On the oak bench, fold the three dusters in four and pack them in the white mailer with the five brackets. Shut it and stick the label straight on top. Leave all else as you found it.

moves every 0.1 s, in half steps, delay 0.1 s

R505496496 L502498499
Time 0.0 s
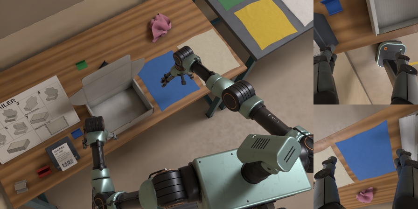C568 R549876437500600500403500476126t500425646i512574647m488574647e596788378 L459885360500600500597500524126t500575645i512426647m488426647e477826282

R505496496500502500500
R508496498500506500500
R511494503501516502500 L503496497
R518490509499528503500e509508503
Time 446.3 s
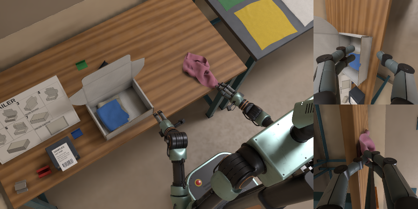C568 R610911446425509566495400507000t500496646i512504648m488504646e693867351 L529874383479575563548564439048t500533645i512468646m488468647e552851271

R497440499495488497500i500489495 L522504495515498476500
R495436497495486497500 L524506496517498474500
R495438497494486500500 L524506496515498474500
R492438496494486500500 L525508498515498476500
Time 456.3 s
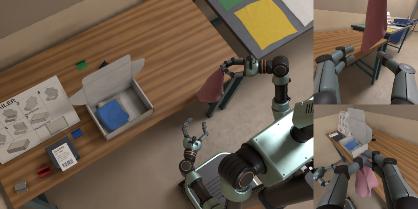C568 R597832431408539512516507599000t500496646i512504648m488503647e674869377 L573889386525509596597500475050t500534645i512467646m488467647e595857264

R504496499473506496500t500511494
R504496499473508496500
R501496497475508495500
R501496496478506497500
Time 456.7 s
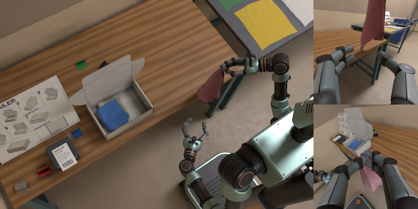C568 R597832431410543509521523595000t500496646i512504648m488503646e673869381 L573889386525509596597500475050t500534645i512467646m488467647e595857264

R501496497484504497500
R502498499491502499500
hold
hold
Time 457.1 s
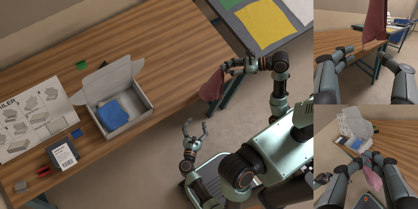C568 R597832431411545507523532592000t500496646i512504648m488503646e671868383 L573889386525509596597500475050t500534645i512467646m488467647e595857264

R501498497500500500500
hold
hold
hold
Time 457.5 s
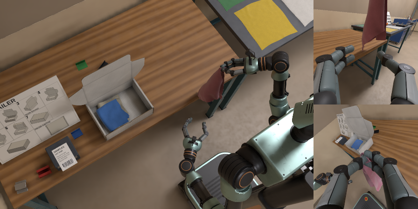C568 R597832430411545507523532592000t500496646i512504648m488503646e671868383 L573889386525509596597500475050t500534645i512467646m488467647e595857264

hold
hold
hold
hold
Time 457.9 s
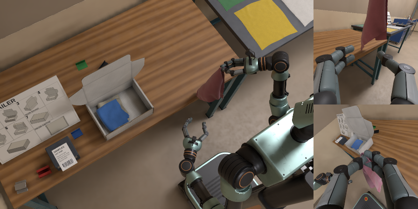C568 R597832430411545507523532592000t500496646i512504648m488503646e671868383 L573889386525509596597500475050t500534645i512467646m488467647e595857264

hold
hold
hold
hold
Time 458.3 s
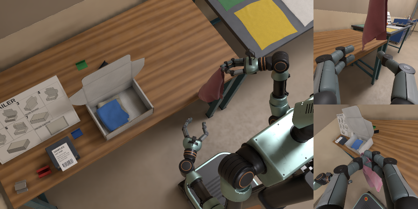C568 R597832430411545507523532592000t500496646i512504648m488503646e671868383 L573889386525509596597500475050t500534645i512467646m488467647e595857264

hold
hold
hold
hold
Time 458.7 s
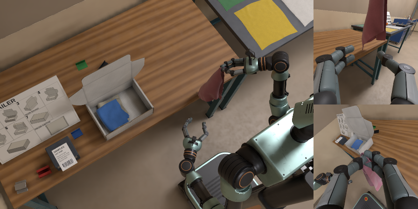C568 R597832430411545507523532592000t500496646i512504648m488503646e671868383 L573889386525509596597500475050t500534645i512467646m488467647e595857264

hold
hold
hold
hold
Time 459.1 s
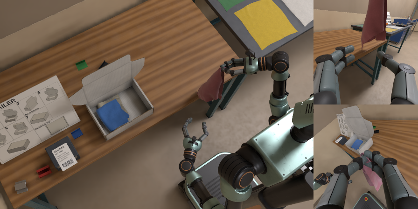C568 R597832430411545507523532592000t500496646i512504648m488503646e671868383 L573889386525509596597500475050t500534645i512467646m488467647e595857264

hold
hold
hold
hold
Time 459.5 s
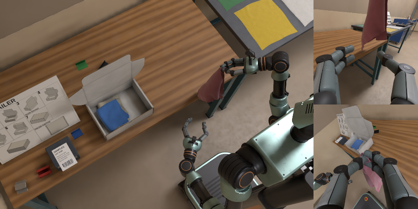C568 R597832430411545507523532592000t500496646i512504648m488503646e671868383 L573889386525509596597500475050t500534645i512467646m488467647e595857264

hold
hold
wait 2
R502498499496502501500
R501498497492502501500
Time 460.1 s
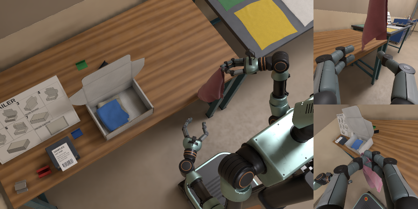C568 R597832430411545507524533592000t500496646i512504648m488503646e671868383 L573889386525509596597500475050t500534645i512467646m488467647e595857264

R499500496487502500500
R496500495482504502500
R496498495475506502500
R496498495473506501500
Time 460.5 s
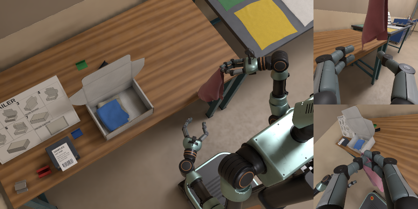C568 R596832430411545505525542587000t500496646i512504648m488503646e671868384 L573889386525509596597500475050t500534645i512467646m488467647e595857264

R496498495473506501500
R496500493471506501500
R496498493472506503500
R496498493471506501500
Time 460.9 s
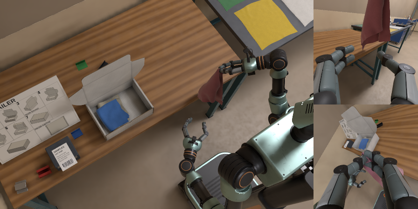C568 R595832429411545499529559575000t500496646i512504648m488502646e671868386 L573889386525509596597500475050t500534645i512467646m488467647e595857264

R496500495471508501500
R496500493471506501500
R496498493471506501500
R496498493471506501500
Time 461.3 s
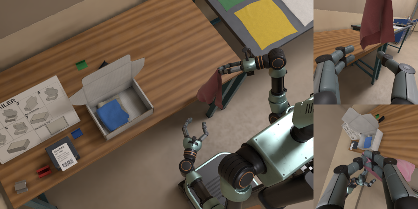C568 R593832427410543494531574560000t500496646i512504648m488502646e671868387 L573889386525509596597500475050t500534645i512467646m488467647e595857264

R496498493471508501500
R496500493473506502500
R494498494473506502500
R496500495471506501500
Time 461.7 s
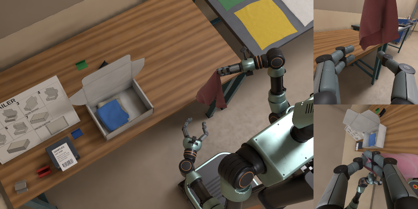C568 R592832426409540490533584542000t500496646i512504648m488502646e671868387 L573889386525509596597500475050t500534645i512467646m488467647e595857264

R496498493471506501500
R496500493471506501500
R496498493472506503500
R496500493471508501500
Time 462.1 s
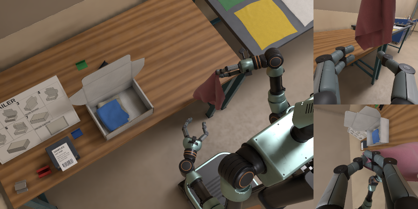C568 R590832425408536485533592520000t500496646i512504648m488502646e672868386 L573889386525509596597500475050t500534645i512467646m488467647e595857264

R496500493471508501500
R496500493473506501500
R496500493471506501500
R496498495472506503500
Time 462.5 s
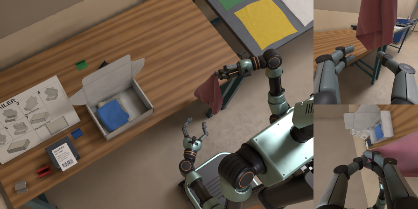C568 R589832424407533483533594498000t500496646i512505648m488502646e672869385 L573889386525509596597500475050t500534645i512467646m488467647e595857264

R496498495475506502500
R496500495479504501500
R498500494484504501500
R501500496490502501500
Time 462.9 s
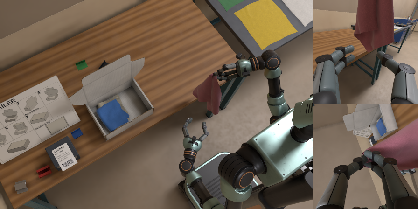C568 R588832423406529481532593483000t500496646i512505648m488502646e672869383 L573889386525509596597500475050t500534645i512467646m488467647e595857264

R501498497
hold
hold
hold
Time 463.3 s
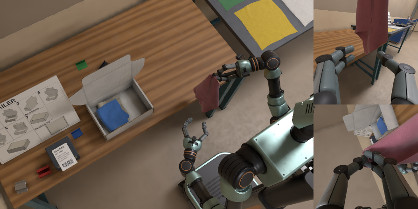C568 R588832423406528481532593480000t500496646i512505648m488502646e673869383 L573889386525509596597500475050t500534645i512467646m488467647e595857264

hold
hold
hold
hold
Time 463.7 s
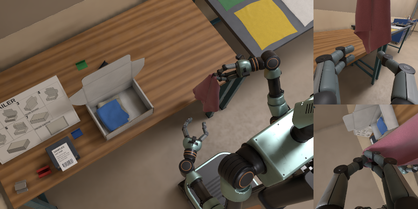C568 R588832423406528481532593480000t500496646i512505648m488502646e673869383 L573889386525509596597500475050t500534645i512467646m488467647e595857264

hold
hold
hold
hold
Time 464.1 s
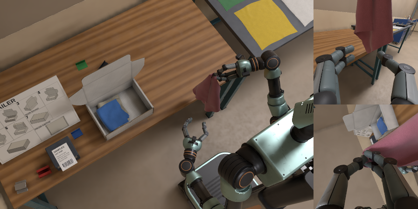C568 R588832423406528481532593480000t500496646i512505648m488502646e673869383 L573889386525509596597500475050t500534645i512467646m488467647e595857264

hold
hold
hold
hold
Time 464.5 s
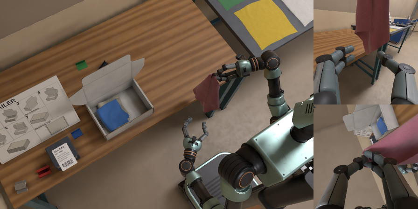C568 R588832423406528481532593480000t500496646i512505648m488502646e673869383 L573889386525509596597500475050t500534645i512467646m488467647e595857264

hold
hold
hold
hold
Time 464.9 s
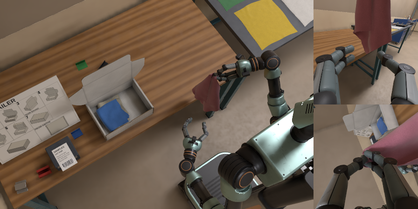C568 R588832423406528481532593480000t500496646i512505648m488502646e673869383 L573889386525509596597500475050t500534645i512467646m488467647e595857264

hold
hold
hold
hold
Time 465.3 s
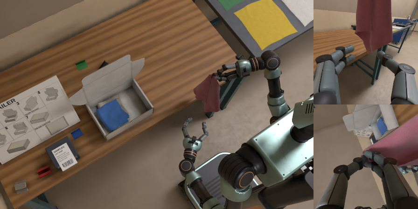C568 R588832423406528481532593480000t500496646i512505648m488502646e673869383 L573889386525509596597500475050t500534645i512467646m488467647e595857264

hold
hold
hold
hold
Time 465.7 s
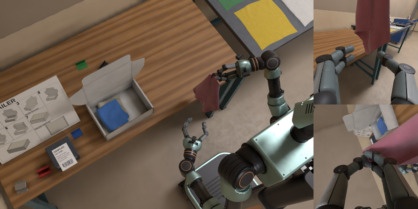C568 R588832423406528481532593480000t500496646i512505648m488502646e673869383 L573889386525509596597500475050t500534645i512467646m488467647e595857264

hold
hold
hold
hold
